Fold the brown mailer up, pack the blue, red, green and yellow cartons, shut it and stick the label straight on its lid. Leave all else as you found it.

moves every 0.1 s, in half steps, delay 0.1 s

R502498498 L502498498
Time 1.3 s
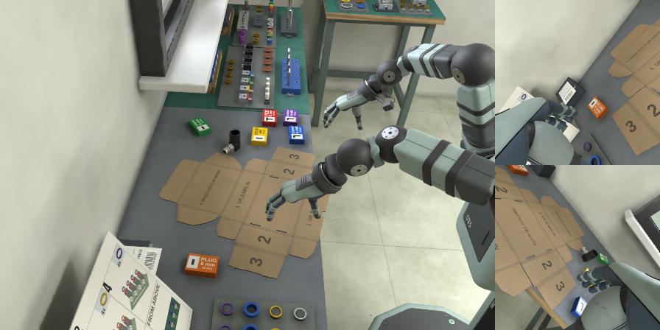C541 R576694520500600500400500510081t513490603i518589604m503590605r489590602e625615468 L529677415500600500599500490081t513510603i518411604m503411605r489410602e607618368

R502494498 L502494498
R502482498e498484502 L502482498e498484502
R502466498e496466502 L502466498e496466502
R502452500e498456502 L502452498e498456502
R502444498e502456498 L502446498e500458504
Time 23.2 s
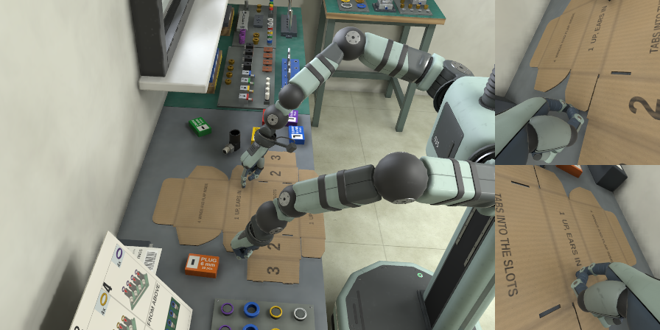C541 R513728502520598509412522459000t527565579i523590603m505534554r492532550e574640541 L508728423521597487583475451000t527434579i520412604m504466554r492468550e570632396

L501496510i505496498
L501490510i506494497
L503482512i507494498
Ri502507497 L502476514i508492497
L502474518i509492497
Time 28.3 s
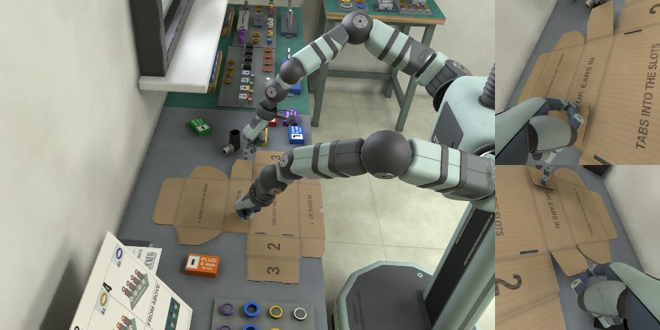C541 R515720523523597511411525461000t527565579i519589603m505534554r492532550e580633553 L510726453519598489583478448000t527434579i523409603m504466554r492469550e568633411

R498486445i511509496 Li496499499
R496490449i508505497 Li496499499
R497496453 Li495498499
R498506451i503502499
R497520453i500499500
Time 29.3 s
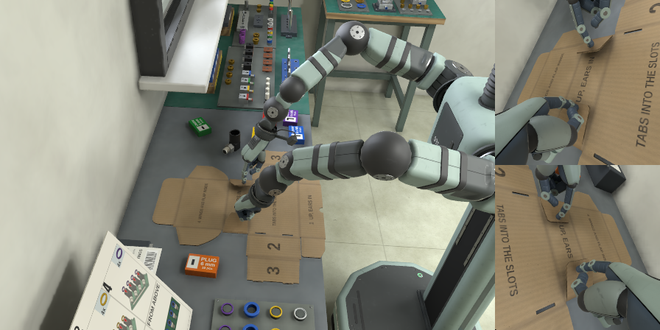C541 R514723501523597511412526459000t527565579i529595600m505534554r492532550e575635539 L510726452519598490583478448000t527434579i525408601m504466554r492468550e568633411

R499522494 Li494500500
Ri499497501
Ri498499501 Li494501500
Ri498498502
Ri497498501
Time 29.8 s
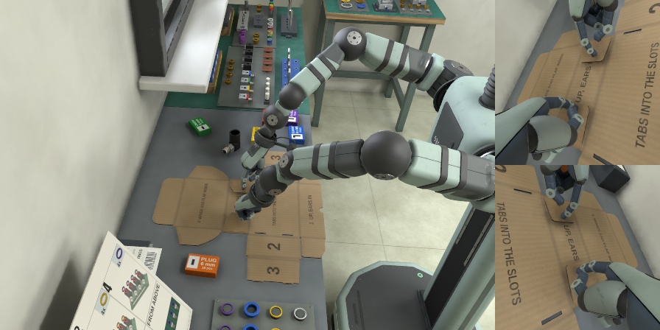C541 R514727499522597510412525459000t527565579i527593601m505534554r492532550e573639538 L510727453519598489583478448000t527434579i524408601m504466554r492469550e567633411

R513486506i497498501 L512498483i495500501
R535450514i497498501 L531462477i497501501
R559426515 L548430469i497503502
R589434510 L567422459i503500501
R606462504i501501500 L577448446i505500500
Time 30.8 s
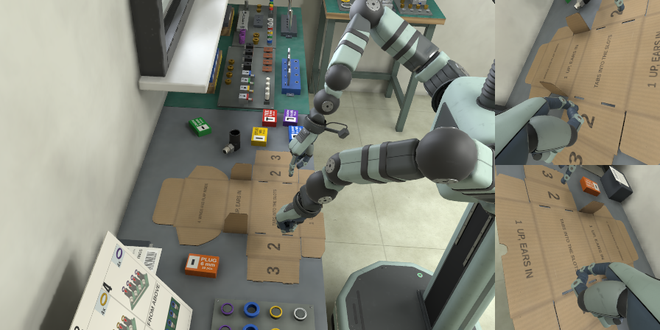C541 R550715500523597511412526459000t527565579i524592602m505534554r492532550e587623555 L537714430522597487583474450000t527434579i524408602m504466554r492468550e584614389

R565552497 L578514438
R536552498 L568536451500500500500
R516542500 L552552468
R506532501 L536558482
R502520500 L521550492e479536488
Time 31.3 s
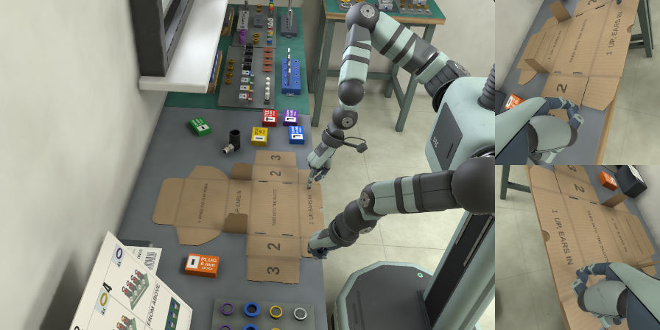C541 R562727500524597511412526460000t527565579i524592602m505534554r492532550e584627555 L555722417522597487583474450000t527434579i524408602m504466554r492468550e593615374

L510534499
L504518500
hold
Ri500500499 L500502502
hold
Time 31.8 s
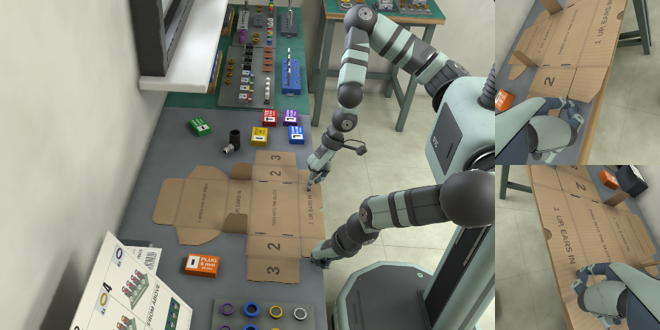C541 R562728499523597511412525459000t527565579i524592603m505534554r492532550e583629554 L556729417522597486583474450000t527434579i524408602m504466554r492469550e590621373

Ri501501499
R502508502 L504500504
R502516502i501500500 L503500512
R504522502 L502500518i501499500
L500500520
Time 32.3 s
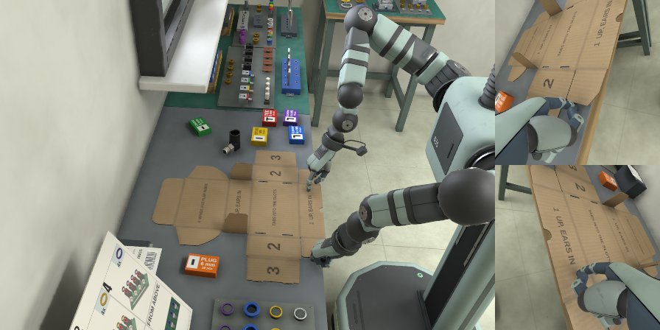C541 R562729499521597510412523459000t527565579i523591602m505534554r492532550e583630555 L557729418522597487583474450000t527434579i524408602m504466554r492469550e589621373

Ri501502500 L500500516i501499500
L500500516
Ri502503500 L502500514i503496499
L503498512i505495498
Ri503504499 L503494510i507495498
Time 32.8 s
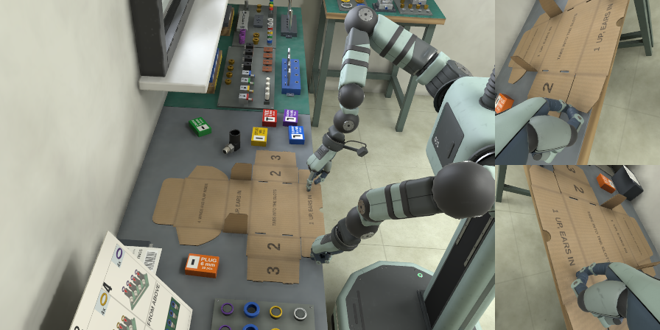C541 R562729499520598509411521459000t527565579i523590603m505534554r492532550e583630555 L557728421521597486583475451000t527434579i519413604m504466554r492468550e587620377

L501488510i508495498
L501482510i509493498
Ri503504498 L502476514i510493497
L502474518i510492497
Ri504505498 L501470524i511493497
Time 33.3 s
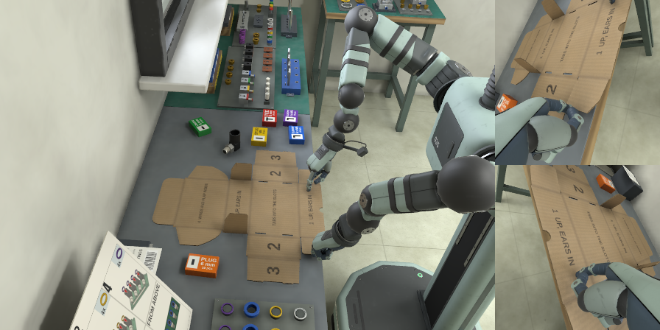C541 R562729499519598509411521459000t527565579i523589603m505534554r492532550e583630556 L557725421522597486584474452000t527434579i519413604m504466554r492469550e588618377

Ri504506498 L503470529i512491496
Ri504507497 L504470535
L505474541i513490495
Ri505507497 L507478547i514489495
Ri505505498 L508484553i515488495
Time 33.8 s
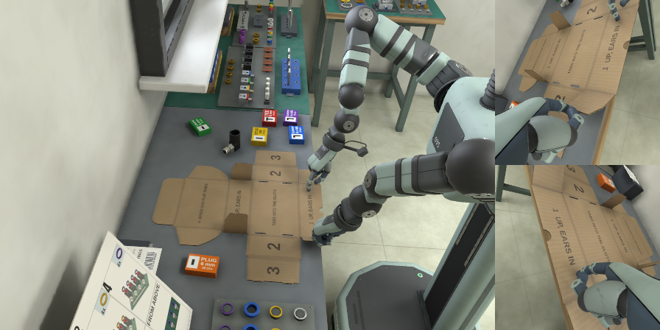C541 R562729499520598509411522459000t527565579i523591602m505534554r492532550e583630555 L556717426520597486584476452000t527434579i519415604m504466554r492469550e591612381

L509494557i514483493
Ri505505498 L510512555i515483492
L506528549i511488493
L501528544i504493495
Ri503504499 L501530540i501498499
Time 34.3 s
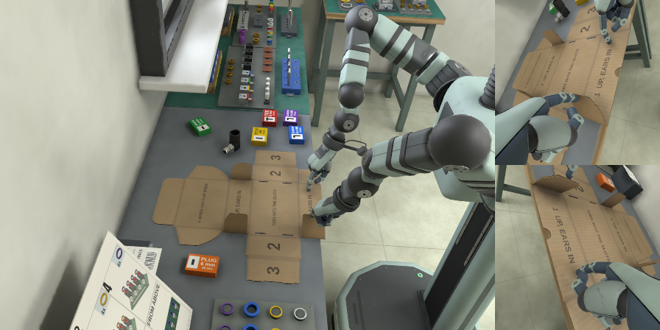C541 R562729500520598509411521459000t527565579i525592602m505534554r492532550e583630556 L558716441521597487583475450000t527434579i536399596m504466554r492469550e587609391

Ri502505499 L502534532i497500501
L501534526i496502502
Ri502507498 L500532518i495505504
L501530510i495505504e478524514
Ri502505498 L499522506i495506504e483522504
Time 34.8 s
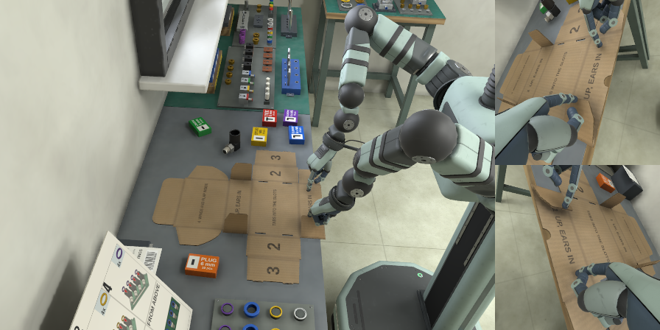C541 R562729500520598509411521459000t527565579i525591603m505534554r492532550e583630556 L558725448522597486583474450000t527434579i533399597m504466554r492468550e579614402

Ri502502499 Li496504502e494510501
Ri502507496 Li497503502
L500504496498500498500i496504502
Li495504502
Li495506503
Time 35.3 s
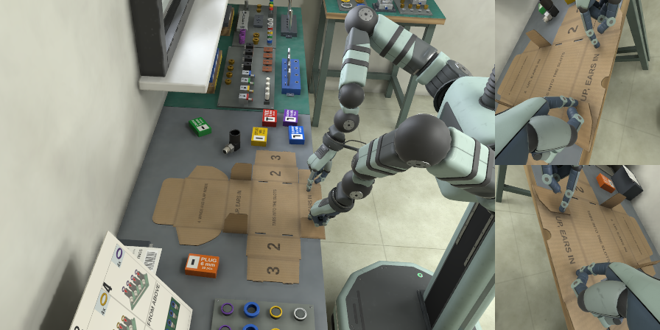C541 R562729500520598509411521459000t527565579i524592602m505534554r492532550e583630556 L558726449521597487583475449000t527435579i529402600m504466554r492469550e577617402

R502504514 L501508494i496506503
R503480543 L501516492i495507503
R502468573i500504498e553486566 L501518492
R505476597i498497501e570502591 L505518493i495506502
R506496603i498494502e573516587 Li494507502
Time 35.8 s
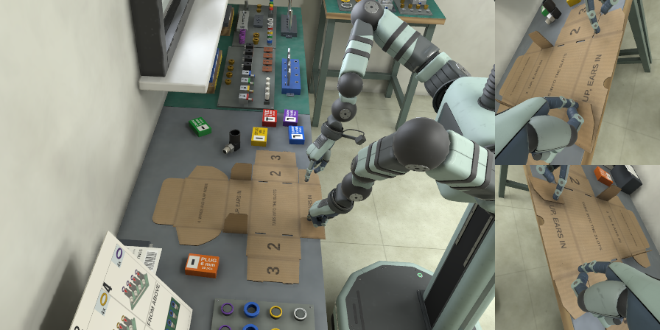C541 R563725510523597511412525459000t527565579i527599599m505534554r492532550e589628563 L558727449520597490583478449000t527434579i526405601m504466554r492468550e577617401

R505506593i498494503e568522572 Li495508502
R505514565e547524548 Li496508502
R501522530e516522520 Li497508502
R500522504 Li498506502
R499512488
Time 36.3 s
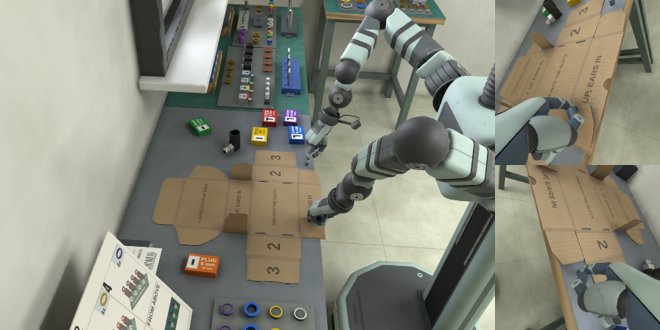C541 R564728528524597510412526459000t527565579i524593602m505534554r492532550e603634580 L557727449519598489583478449000t527434579i522410601m504466554r492468550e577617401

R500504480 Li499504502
R501502478 Li500504502
R500502480
R500502482i502501499
R499500488 Li501504502
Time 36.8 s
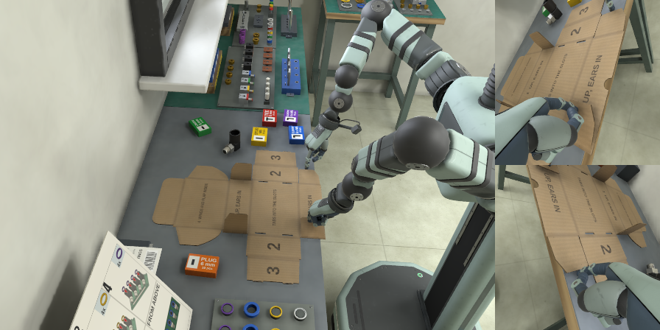C541 R564729524523597511412525459000t527565579i523592602m505534554r492532550e600634577 L557727449519598489583478449000t527434579i522410602m504466554r492468550e577617401

R501498492 Li501503502
R501494492i504502499 Li502503502
R501490492 Li502502501
R501484490i505503499 Li502503501
R499478488
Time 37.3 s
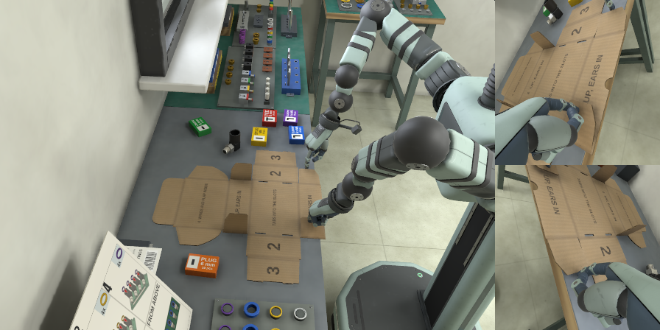C541 R564728523524597511412526460000t527565579i522591602m505534554r492532550e599633576 L557727449519598489584479450000t527435579i523411603m504466554r492469550e577617401

R500472484
R500470480i506504498 Li502502501
R501468474
R502470468
R500472462i507506498 Li503502500
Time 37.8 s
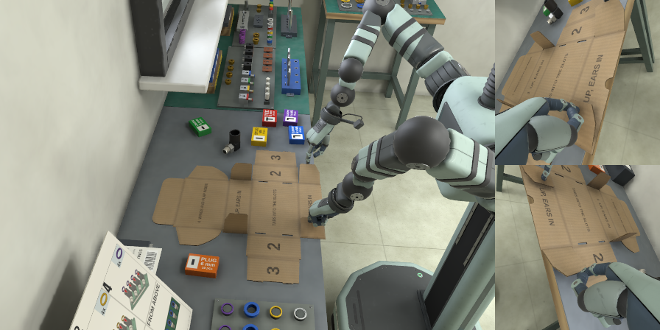C541 R563721521523597511412526461000t527565579i520590603m505534554r492532550e600628574 L557726449519598489584478450000t527435579i523411604m504466554r492468550e577617401

R499478456
R500484450i509507497
R498488449i508504497 Li503499499
R500496452i505502498e468492460
R500508452i504501499e465502458
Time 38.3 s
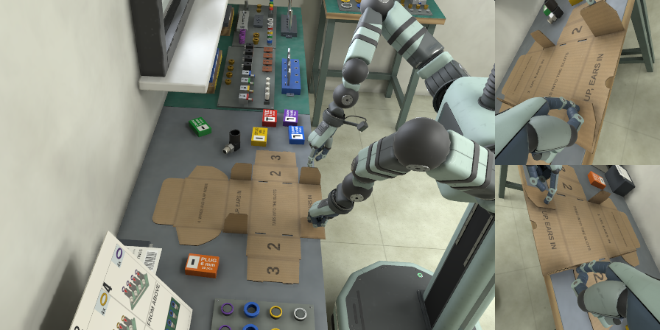C541 R563716509524597511412526460000t527565579i529595600m505534554r492532550e595622566 L557727449519598490584478450000t527434579i525409602m504466554r492469550e577617401

R497518455
R499528460i501500500 Li501501501
R498534466i500499500
R499536472i499499501
R500532480i498499501 Li501499500
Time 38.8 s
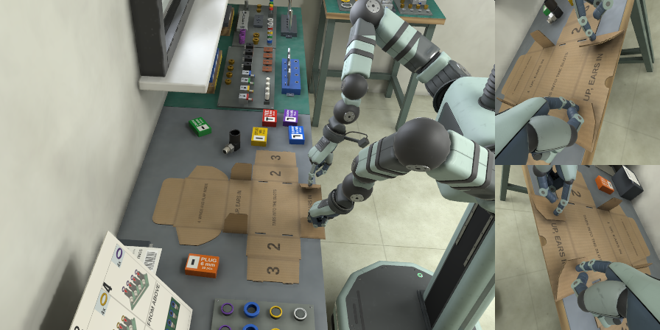C541 R562722499524597511412526460000t527565579i530595600m505534554r492532550e586624555 L557727449519598490584478450000t527434579i525409602m504466554r492468550e577617401

R499530488i497499501
R499522494i497498501 Li501498500
Ri497497501
R502508502i497498501
Ri497498501 Li502498499
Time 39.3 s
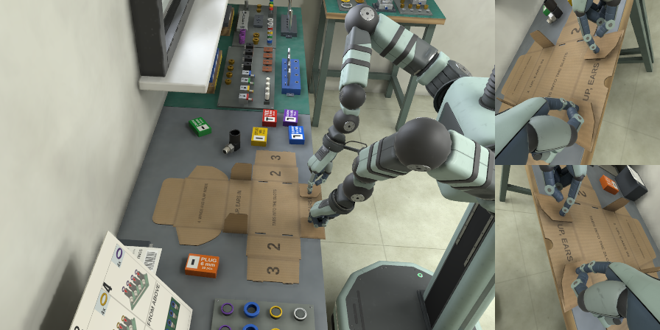C541 R562727496522597510412525459000t527565579i527593601m505534554r492532550e582628551 L558727448519598489584478450000t527434579i524408603m504466554r492468550e577617401

Ri496498501
R493484511i496498501 L495494493
R475446523i496498501 L478454485
R454420515i497499501 L461422471
R443424489i500501500e511468489 L461414453i499501500
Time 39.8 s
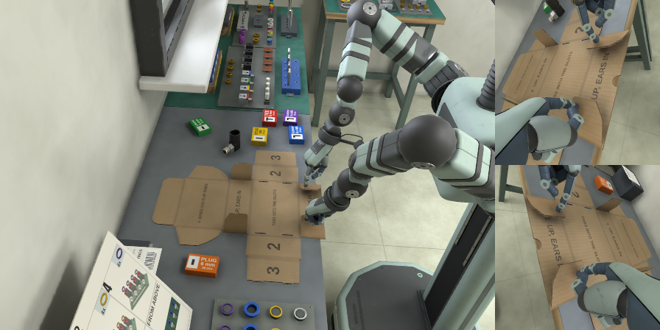C541 R557720498524597511412526459000t527565579i523591602m505534554r492532550e585625553 L554721446522597487583475450000t527435579i526406602m504466554r492469550e579615399

R435454454i502501500e481490456 L460440431
R430488429e462508429 L456474410
R434522430 L453498398
R447552450 L456504394i499500500
R469566474 L460502397
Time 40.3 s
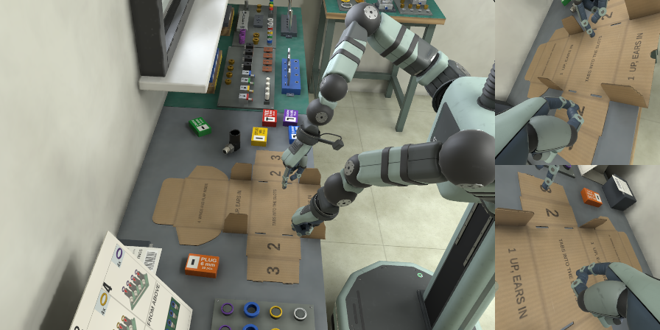C541 R540715485524596511413527459000t527565579i524592602m505534554r492532550e581623541 L542711425523597487582474450000t527435579i525407602m504466554r492469550e590610384

R487560492 L461500401
R496546502 L464516409
R500532502 L468540426
R502520502 L474562449e474550483
R502510502 L481568470
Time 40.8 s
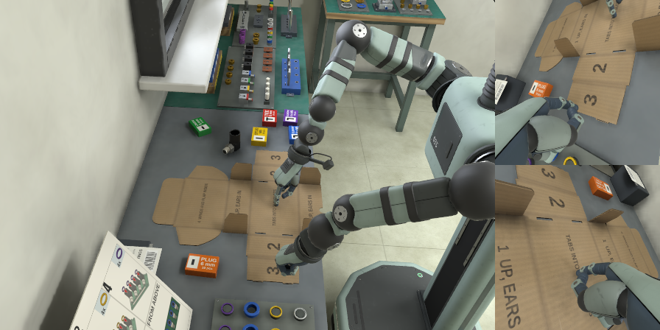C541 R537728483524597511412526459000t527565579i524592602m505534554r492532550e575632535 L533717401523596487582474450000t527435579i524407602m504466554r492469550e592617373

Ri500501499 L491558487500500502500
L498540498
Ri500502499 L502522502
hold
hold
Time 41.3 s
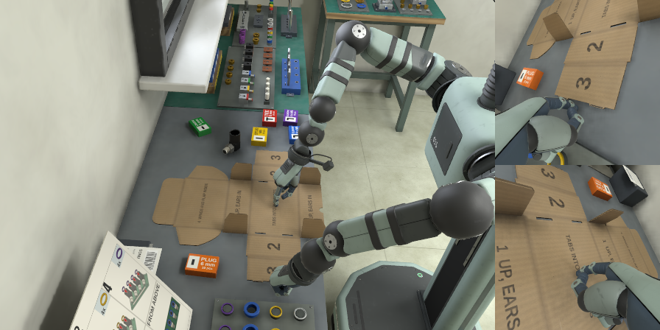C541 R537728483522597511412525459000t527565579i524591602m505534554r492532550e575633535 L531729398522597487582474450000t527435579i524407602m504466554r492469550e587626372

Ri500502499
hold
Ri500503499
Ri500502500
L500500504
Ri500503499
hold
L500498502
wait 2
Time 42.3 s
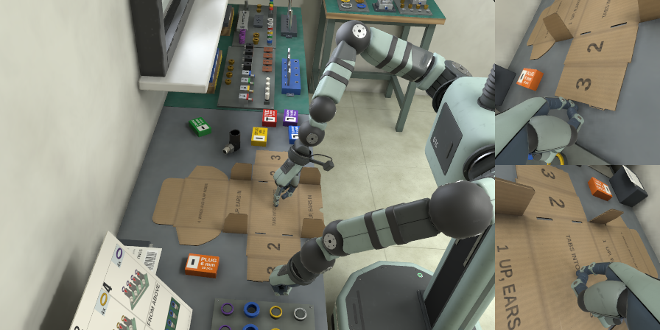C541 R537728483522597511412525459000t527565579i524591602m505534554r492532550e575633535 L531729398522597487582474450000t527435579i524407602m504466554r492468550e587626372

L502502500
Ri500504499 L502506500
L502510500
R500500500500500500500i500504498 L502498500
L502498500
hold
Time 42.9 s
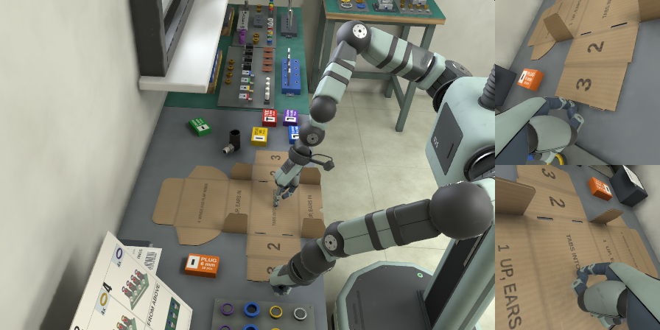C541 R537728483522597511412525459000t527565579i524594602m505534554r492532550e575633535 L531729398521597487583475450000t527435579i524408602m504466554r492469550e587626372

R504498502i501501499
hold
Ri500498501
R502500502i500497501
R502504502 Li501500500
R502508502i500498501
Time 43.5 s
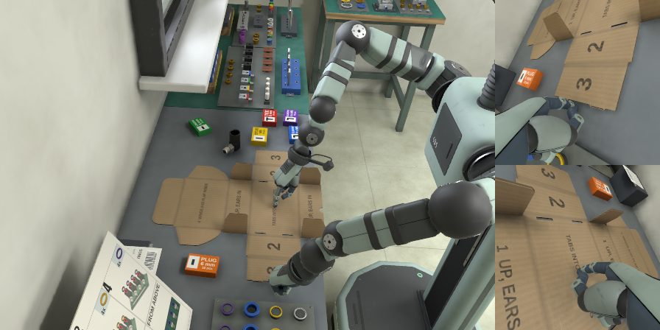C541 R536728483522597511412525459000t527565579i525594601m505534554r492532550e575633535 L531729398522597487583474450000t527435579i524407602m504466554r492468550e587626372

R502498502
R504498502i500500501
Ri500499501
hold
Li499500500
hold
R502502502i500500499 L502498502
R502510502500500498500 L503498508
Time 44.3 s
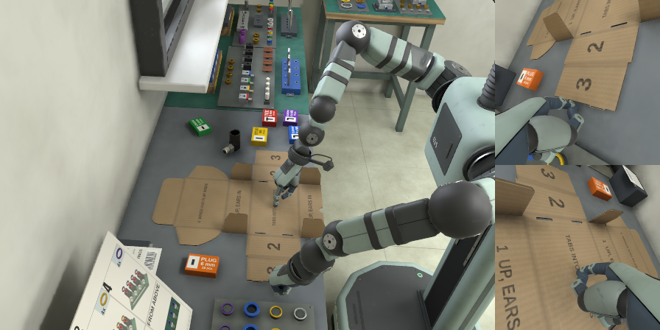C541 R537728483522597511412525459000t527565579i524593602m505534554r492532550e575632535 L531729398522597487583474450000t527435579i524408602m504466554r492468550e587626372

R504520502 L502500516
R504522504i500499500 L502500520
R503520506503500494500i501501500 L502502520
Ri501502500 L500502518i502499500
L502500518i503497499
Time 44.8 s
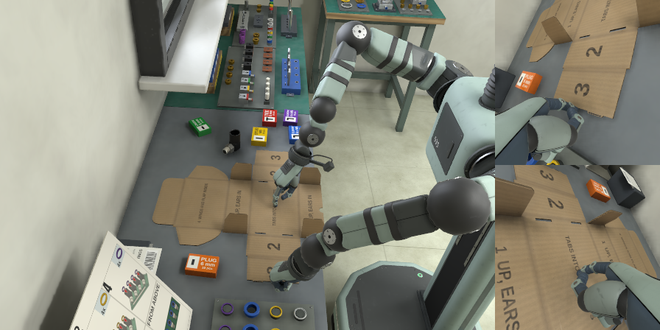C541 R536729483521597509412522459000t527565579i524591601m505534554r492532550e575633536 L531729401522597486583474450000t527435579i520410603m504466554r492469550e585626373

Ri501502500 L502498514i506496499
Ri501502500 L503496512
L501490512i509495498
Ri501503500 L501484512i510495498
R507520507 L502478514
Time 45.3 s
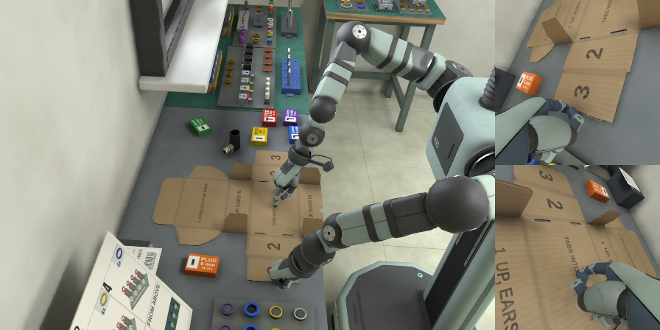C541 R536729482520598509411522459000t527565579i523590603m505534554r492532550e575633536 L531728402522597486584474451000t527435579i518412604m504466554r492469550e585625374

L504474519i511493497
L503468525i512493497
Ri502503499 L503468529i513492497
Ri502505498 L504468537i514492496
Ri502506497 L505470543
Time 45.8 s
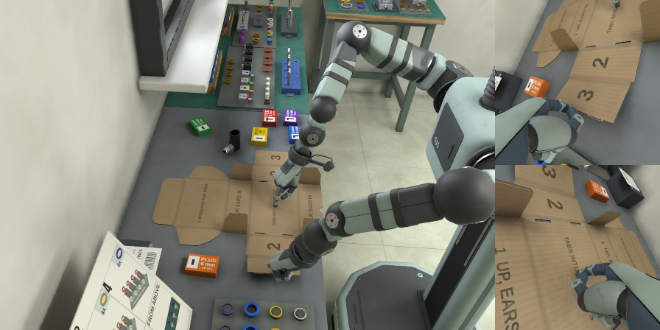C541 R536729483520598509411522459000t527565579i523590603m505534554r492532550e575633536 L531721404521597486584474452000t527435579i519413604m504466554r492469550e587621375

Ri503506497 L506472551i515492496
Ri502504498 L508480555i516490495
Ri503504498 L509492559i517487494
L509506559i515486493
Ri502503499 L508520555i509491495
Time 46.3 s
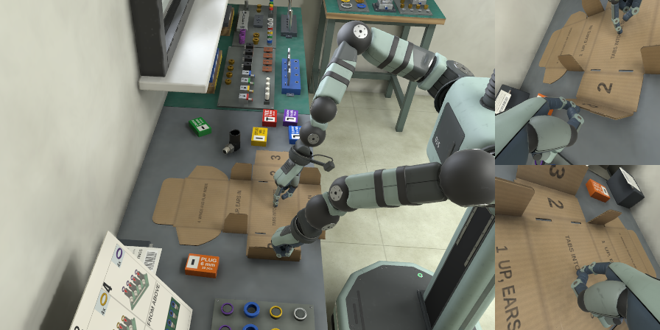C541 R537729483520598509411522459000t527565579i524593602m505534554r492532550e575634536 L531712415519597488584477451000t527435579i529409601m504466554r492468550e588616379

L502522551i502496498
Ri500503499 L503528547i500495497
Ri500504499 L503534541i497500501
L502538534i496499500
L501536526i492505504
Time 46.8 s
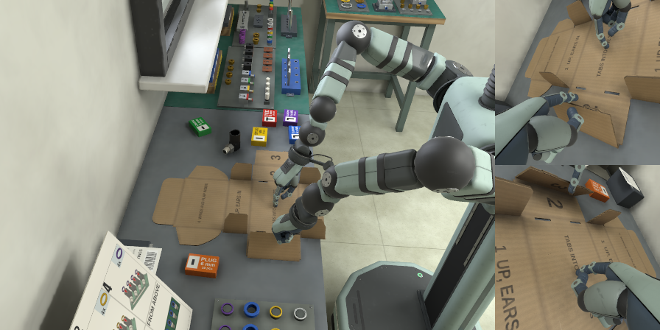C541 R536729483520598508411522459000t527565579i525591602m505534554r492532550e575633536 L533719428522597487583474450000t527435579i536398596m504466554r492469550e581618388

Ri500505498 L500534518i491507505
L499530512i493508505e483524506
L500520504i495506503
Li498503501
L500500500
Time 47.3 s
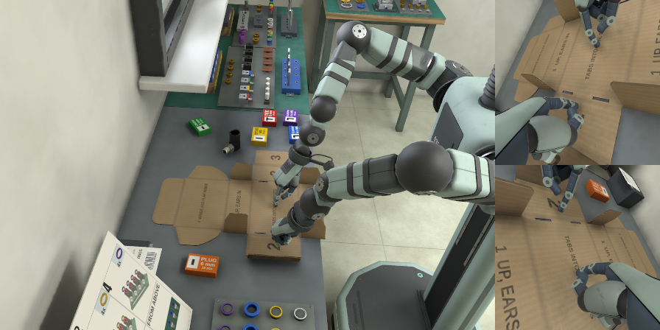C541 R536729483520598508412522459000t527565579i524592602m505534554r492532550e575633536 L533727432522597486583474450000t527435579i525406602m504466554r492468550e576623391

hold
Ri500505498
hold
Ri500506498 L498502498
L496502498
hold
Ri501506497
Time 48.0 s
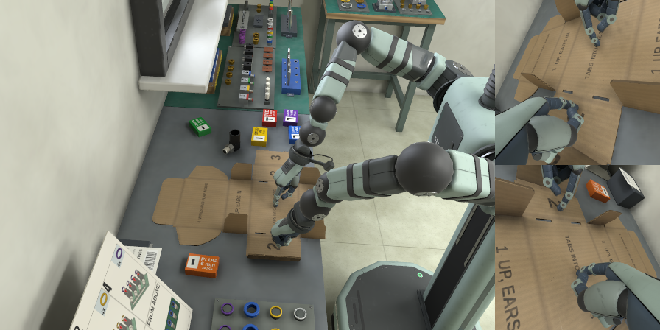C541 R536729483520598508412522459000t527565579i524592603m505534554r492532550e575633536 L533727432522597487583474450000t527435579i525407602m504466554r492468550e576623391

Ri501507497
hold
Ri501506497 L498480500
Ri501505497 L498442498
L498422486
Ri501506497 L498428462
Ri500505498 L495450435
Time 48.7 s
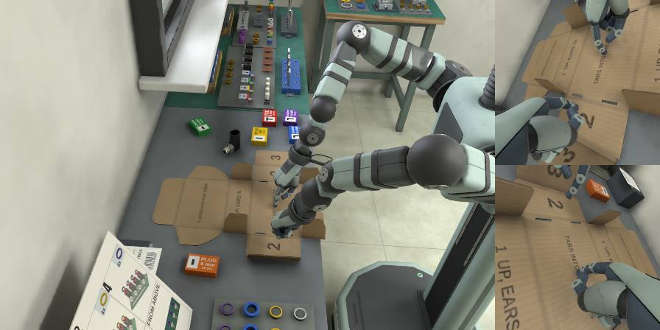C541 R536729483520598508412522459000t527565579i524592602m505534554r492532550e575633536 L532717431521597487583475450000t527435579i525407602m504466554r492469550e581617390

L494478415
L491496404
L491504404
L494514429
L498524468
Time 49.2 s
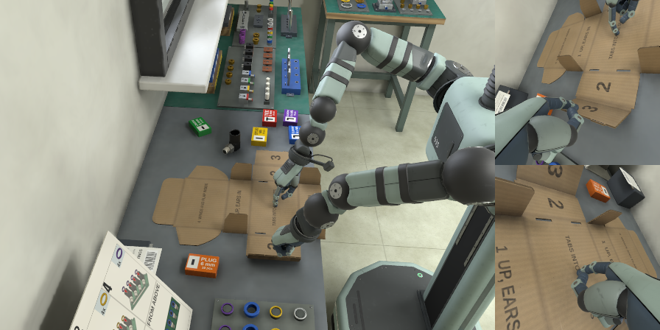C541 R536729483521598508412522459000t527565579i524592601m505534554r492532550e575633536 L531711409522597487583474450000t527435579i525407602m504466554r492468550e590615377

Ri501504499 L498526496e489520493
L499522508
L501516512
Ri501505499 L500514514
L500512514
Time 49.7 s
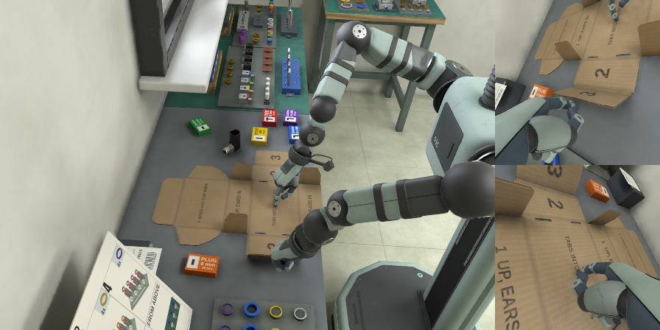C541 R536729483520598508412522459000t527565579i524591602m505534554r492532550e575633536 L531716406522597487583474450000t527435579i525407602m504466554r492469550e589619375

Ri501506498 L499510510
L499504506
Ri501507497 L500500504
L500492514i500501500
L501482530
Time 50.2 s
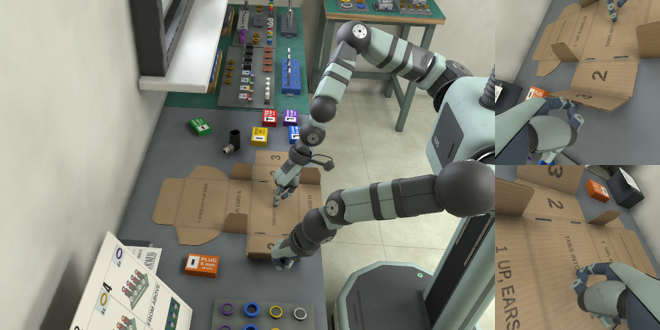C541 R536729483520598508412522459000t527565579i524592602m505534554r492532550e575633536 L531718408522597487583474450000t527435579i524407602m504466554r492469550e588619376

L501480542
Ri502508496 L502486549
L502496551i500499500
L502508553
Ri501506497 L502522551
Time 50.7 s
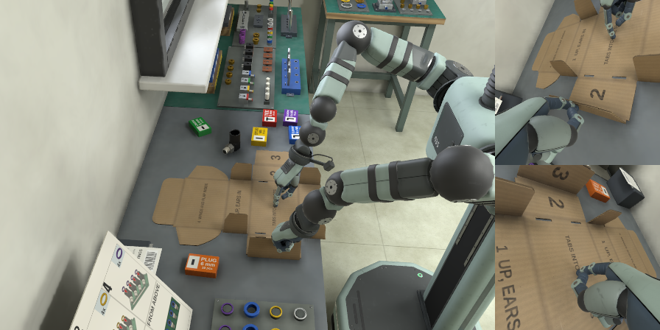C541 R536729483520598508412522459000t527565579i524592602m505534554r492532550e575633536 L532714418522597486583474450000t527435579i524409602m504466554r492468550e586616382

L503532545i501498499
L502538536
L501538530
L501538524i502498499
L500536514i502498499
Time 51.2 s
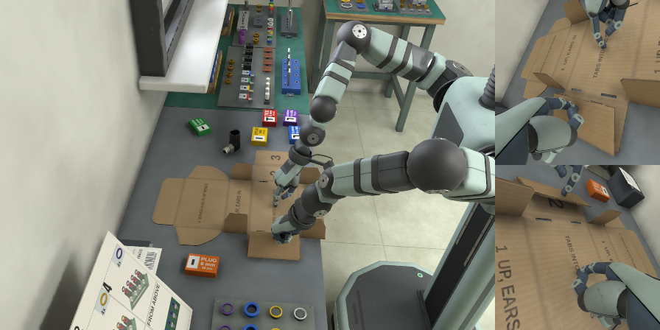C541 R536729483520598508412522459000t527565579i524592602m505534554r492532550e575633536 L532722430522597487583474450000t527435579i523408602m504466554r492468550e579620390

L499526508
hold
Ri501506498 L500504500
hold
hold
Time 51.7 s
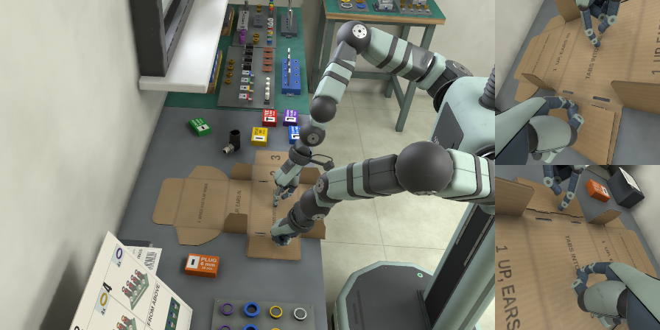C541 R536729483520598508412522459000t527565579i524592602m505534554r492532550e575633536 L533727432521597487583475450000t527435579i525407601m504466554r492469550e576623392

R502474502 L498514500
R503430508 L498524500i500500501
R501410528i500499500 L504522496i500499500
R505426559i499495502
R504460587e536478571 Li499496499
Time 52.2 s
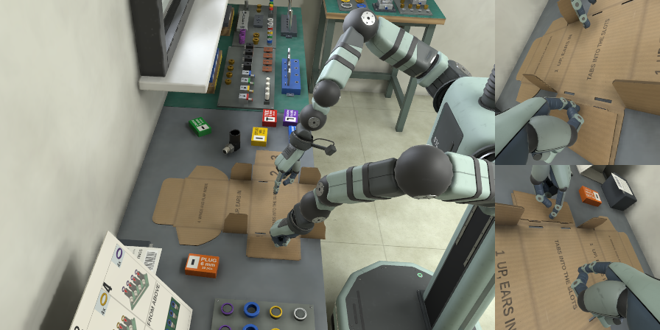C541 R537715487523597510412525459000t527565579i525597600m505534554r492532550e579625539 L532728432519598489583478449000t527435579i525409603m504466554r492469550e576624391

R502486607e537496583
R503500613e539504583 Li499496499
R505500611502500500500e543506577
R505500611 Li500496498
R503500611
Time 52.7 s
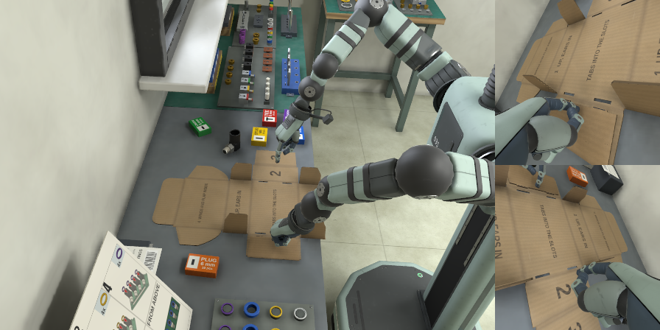C541 R539712512524597511412526459000t527565579i524593602m505534554r492532550e589623559 L532728433519598489583479449000t527435579i524410603m504466554r492469550e576624390

R503500611 Li500495498
R506502609 Li500494498
R504512605
R503526593 Li500493498
R501554559 Li500493497
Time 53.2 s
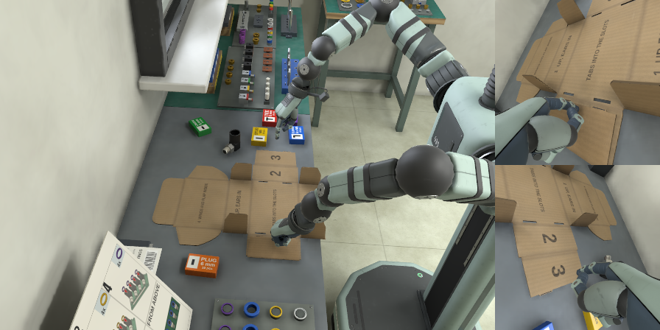C541 R540714544523597510412526459000t527565579i524593602m505534554r492532550e603626576 L532728433519598489583478449000t527435579i524409603m504466554r492468550e577624390

R499576524e486544513 Li501493497
R499570506
R498548498 Li501493497
R499524490 Li501492497
R498508484
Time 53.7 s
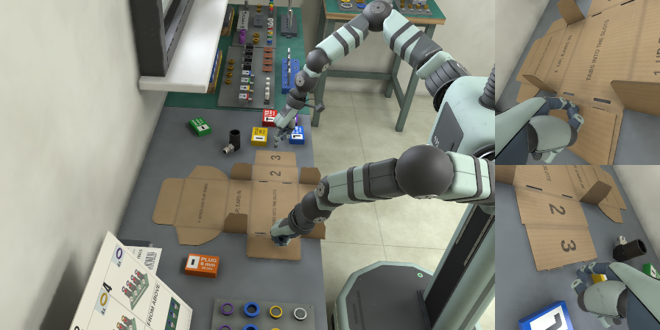C541 R541729549524597511412526459000t527565579i524593602m505534554r492532550e601635579 L532728433519598489583478449000t527435579i524410602m504466554r492468550e576624390

R498502480 Li501492497
R498502480 Li501491497
R498502484
R497500488i501500500 Li501491496
R499498490 Li501493496
